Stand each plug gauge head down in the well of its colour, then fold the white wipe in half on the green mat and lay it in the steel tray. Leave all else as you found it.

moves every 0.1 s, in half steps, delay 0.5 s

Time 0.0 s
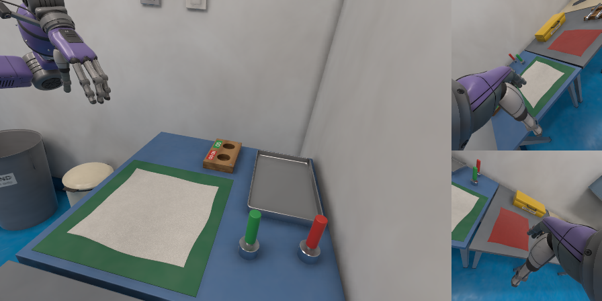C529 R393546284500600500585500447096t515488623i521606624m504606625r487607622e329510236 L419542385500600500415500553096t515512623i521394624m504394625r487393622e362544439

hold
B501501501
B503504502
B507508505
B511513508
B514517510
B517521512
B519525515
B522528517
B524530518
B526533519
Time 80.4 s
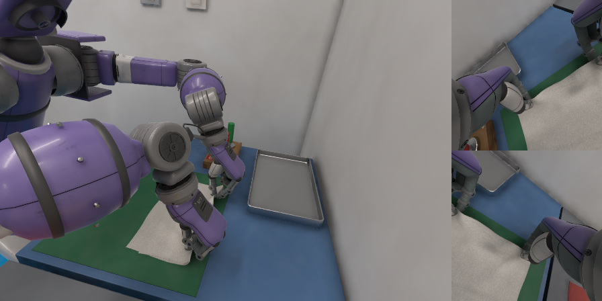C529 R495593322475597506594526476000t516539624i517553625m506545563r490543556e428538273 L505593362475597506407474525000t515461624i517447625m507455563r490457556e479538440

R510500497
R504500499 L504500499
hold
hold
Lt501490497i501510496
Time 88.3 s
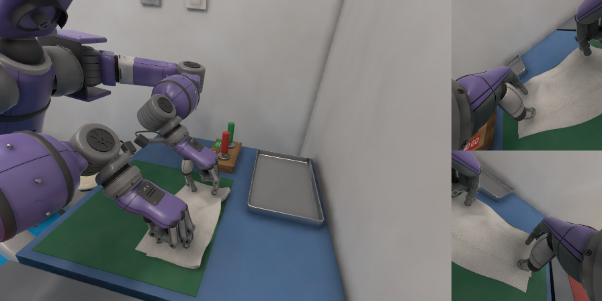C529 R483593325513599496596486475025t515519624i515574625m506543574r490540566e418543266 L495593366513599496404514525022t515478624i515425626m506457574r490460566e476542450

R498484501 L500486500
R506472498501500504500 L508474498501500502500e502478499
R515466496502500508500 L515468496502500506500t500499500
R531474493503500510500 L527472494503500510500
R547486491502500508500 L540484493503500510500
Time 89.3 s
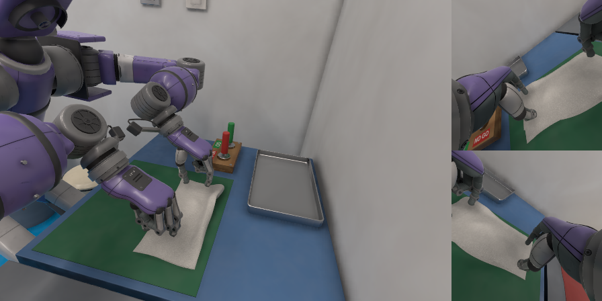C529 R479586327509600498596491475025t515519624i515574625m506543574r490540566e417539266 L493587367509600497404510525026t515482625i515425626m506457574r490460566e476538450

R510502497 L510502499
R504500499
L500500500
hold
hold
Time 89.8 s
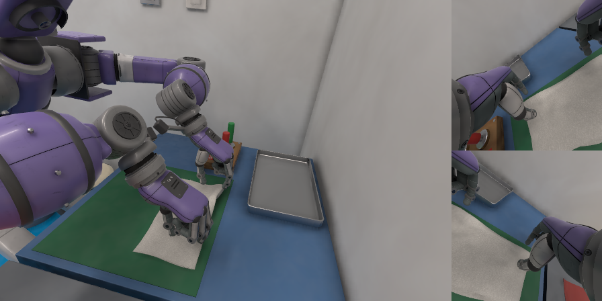C529 R492587324501600500597499475025t515519624i515574625m506543574r490540566e422539269 L504587365501600500403501526025t515482625i515425626m506457574r490460566e477537448

R506506498 L504504499
R519514495 L512514499499500498500
R525522493 L516524498
R519528495 L514530498
R512520497 L510528499
L504516499
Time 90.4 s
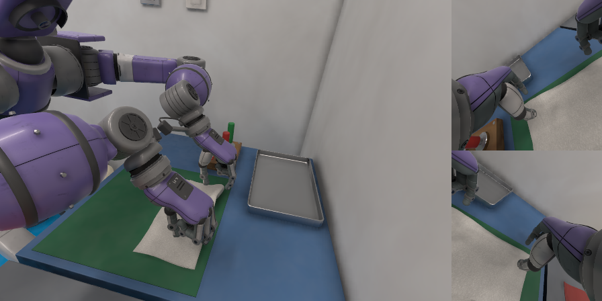C529 R494587324501600500597499475025t515519624i515574625m506543574r490540566e423539269 L505587365501600500403501526025t515482625i515425626m506457574r490460566e477537448

L500506500
L498504501
R500502500 L500504500
L500504500
R500504500 L500504500t500499499
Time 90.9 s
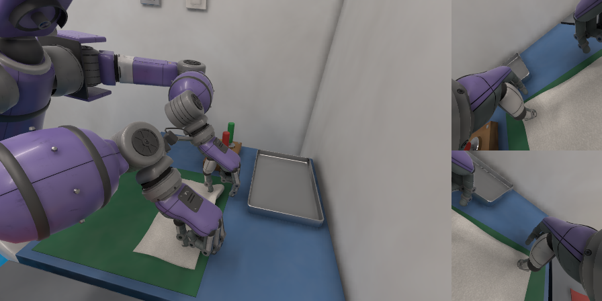C529 R498592322501600500597499475025t515519624i515574625m506543574r490540566e424541270 L508593365502600500403502526025t515482625i515425626m506457574r490460566e477540447

L500506500t500499499
R500502500
Lt500498500
hold
hold
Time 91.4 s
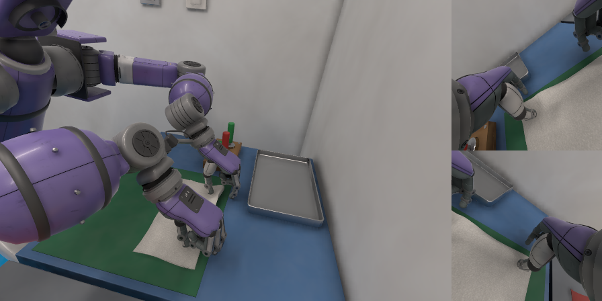C529 R498592322501600500597499475025t515519624i515574625m506543574r490540566e424541270 L508594365502600499403502526025t515482625i515425626m506457574r490460566e477541447

R500502500 Lt500498500
hold
R500504500
Lt500497500
L501502502
R502502499
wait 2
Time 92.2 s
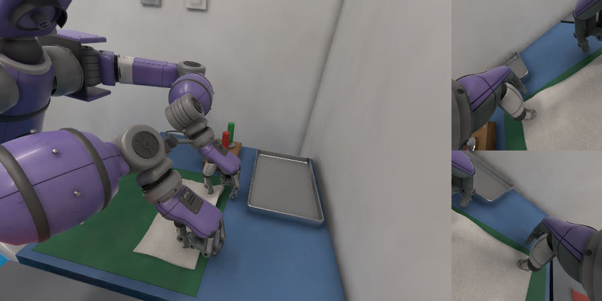C529 R498592322501600500597499475025t515519624i515574625m506543574r490540566e424541270 L508594365502600499403502526025t515481624i515425626m506457574r490460566e477541447

hold
Lt500499500
L502504499
R500502500
L500504500t500499500
hold
R500502500
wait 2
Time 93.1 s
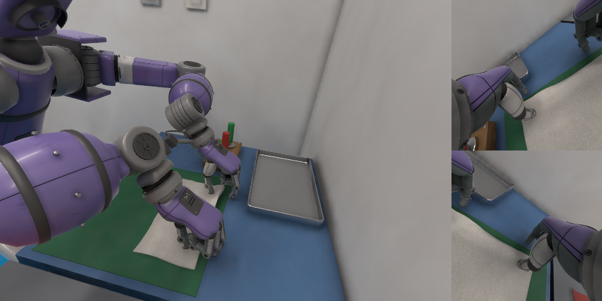C529 R498593322501600500597499475025t515519624i515574625m506543574r490540566e424542271 L508594365502600499403502525024t515480624i515425626m506457574r490460566e477541447

hold
R492502502t500505500i500494500 L498504501t501494500i500506500
R483504505t500511500i500489500 L496504501t500489500i500512500
R479502506t500511500i500488500 L496504501t500488500i500513500
R478502504t500510500i500494500 L496504501t500489500i500506500
R484502502501500502500t500503500i500494500 L497504503t501495500i501505500
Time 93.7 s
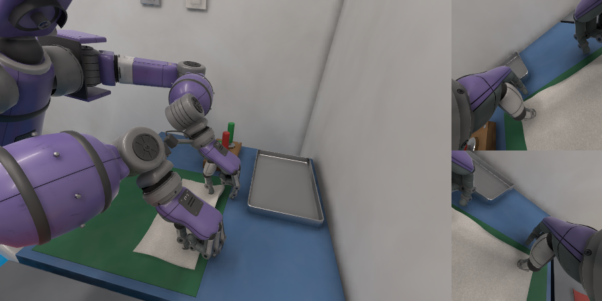C529 R498593322501600500597499475025t515519624i515574625m506543574r490540566e424542270 L508594365502600500403502526024t515480624i515425626m506457574r490460566e477541447

R492502502t500502500 L497504503t501496500
R497500503t500498500i500498499 L496504501t501492498i501510498
R496500501t501512496i502485495m500500498r500500499 L496504501t502479492i503522491m500500497r500500497
R496500501t503524491i505475489m500500497r500500497 L496504501t503474489i504526488
R496500501t503526490i505475489m500500497 L496502501t502484494i503514494m500500497r500500497
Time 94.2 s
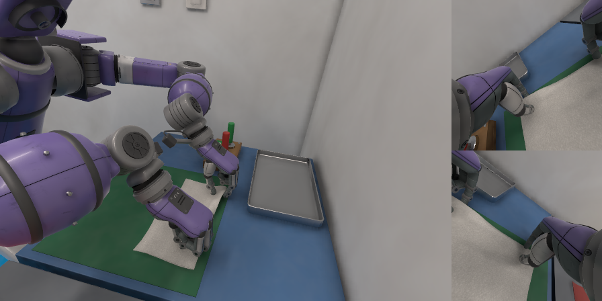C529 R493594323501600500597499475006t515532624i516563626m506543574r490540566e423542269 L507594365502600499403502525007t514470625i515437626m506456574r490460566e477541447

R496502501t502517493i503485492m500500497r500500497 L497502503t501488496i501508497m500500497r500500497
R496502501t499493503i498509503m500500502r500500503 Lt501492497i500505498m500500497r500500497
R498500501r500500503 Lt500495498i499503499m500500497
Rm500500502 Lt501497499i500501500m500500497r500500497
R500500500m500500501 L500500500t501499500i500499501m500500497r500499498
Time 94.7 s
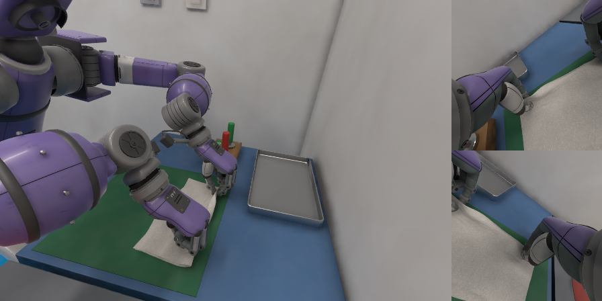C529 R492594324501600500597499475000t516541622i517550622m506543572r490540564e422542269 L506594365502600499403502526000t515463623i517448623m506456572r490460563e477541448

Rt500497500 Lt500500501i499498501
Ri500501500 Lt500502501i500498501m500500501r500499501
Rt500495500i500502500 Lm500500503r500500503
L498500501501500502500t500501500
Rt500495501 Lm500500503r500501503
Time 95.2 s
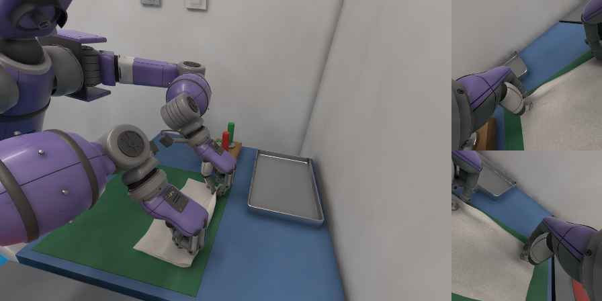C529 R491594324501600500597499475000t515536624i516558625m506544574r490540566e422542269 L505594365502600499403502526000t515462623i517447624m506456567r490459559e476541448

Lm500500503r500501503
hold
Li499499500
Lm500500501r500500501
hold
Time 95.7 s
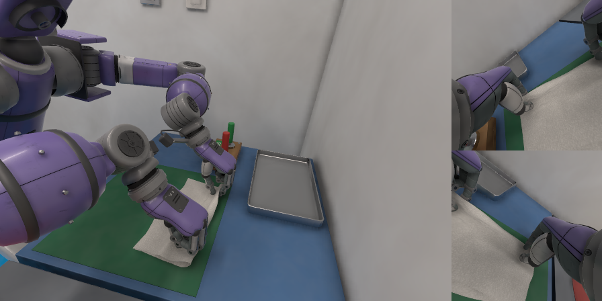C529 R491594324501600500597499475004t515533624i516560625m506543574r490540566e422542269 L505594366501600500403501526000t515464624i517445625m506456569r490459561e477541448

Rt500499500
Lm500500501
hold
Rt500499501
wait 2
Lr500500501
Rt500502500i500499500 Li500501500
Rt500506500i500496500 Lt501496499i501505498m500500499r500500499
Lt501491498i502509497m500500497r500500497
Rt500507499i500495500 Lt501490497i502510496
Rt500508499i500495500 Li501508497m500500497r500500497
Lm500500497r500500497
Ri501495500 Lm500500497
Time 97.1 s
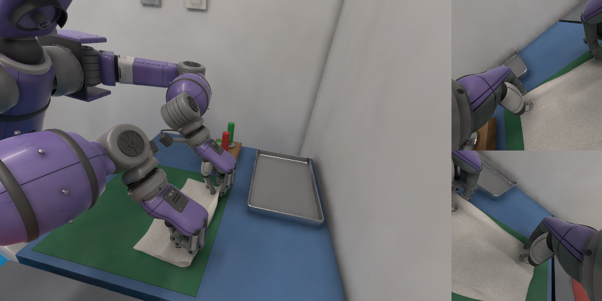C529 R491594324501600500597499475005t515532625i516560625m506543574r490540566e422542269 L505594366501600500403501526000t515464624i516444625m506456573r490460565e477541448

Rt501507500i501494499 Lm500500497r500499497
Ri501494499 Lm500500497r500499497
Rt501506499i501494498 Lm500500497
Rt501507498i501492498 Lm500500497r500499498
Rt501512496i502488496m500500498r500500498
